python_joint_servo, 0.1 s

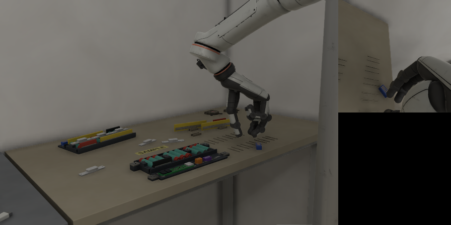R joints -38 12 102 -64 100 91, 510 191 868, 0 1 -100, 27 -96 -1, 24, tips 22 44 177, 34 89 178, 9 90 178, -14 57 94, -30 55 85. Torso joints 334. Base. Camera -518 355 1149, 98 7 -21, 7 -100 -3
arm.servo_j([-0.666, 0.206, 1.785, -1.119, 1.744, 1.593])
arm.gripper.move(0.024)
arm.move_thumb(0.022, 0.044, 0.177)
arm.move_index(0.034, 0.089, 0.178)
arm.move_middle(0.009, 0.090, 0.178)
arm.move_ring(-0.014, 0.057, 0.094)
arm.move_little(-0.030, 0.055, 0.085)
torso.move(0.334)
base.move(0.000, 0.000, 0.000)

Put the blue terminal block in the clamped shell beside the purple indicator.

arm.servo_j([-0.612, 0.264, 1.724, -1.124, 1.823, 1.633])
arm.move_ring(-0.014, 0.058, 0.093)
arm.move_little(-0.030, 0.055, 0.084)
